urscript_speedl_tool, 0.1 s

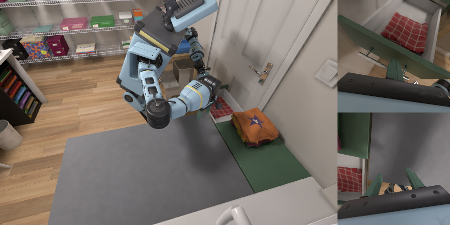R 199 659 609, -4 100 -2, -76 -4 -65, 65. L 335 836 1096, 37 68 -64, -86 -2 -52, 0. Base. Camera 1553, 0 73 69, 100 0 0

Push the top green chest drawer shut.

speedl(in_tool([0.000, 0.000, 0.000, 0.00, 0.00, 0.00]), a=5) # right
rq_move(105) # right
speedl(in_tool([0.007, 0.005, 0.023, 0.00, 0.00, 0.00]), a=5) # left
rq_move(254) # left
set_base([0.000, 0.000, 0.00])
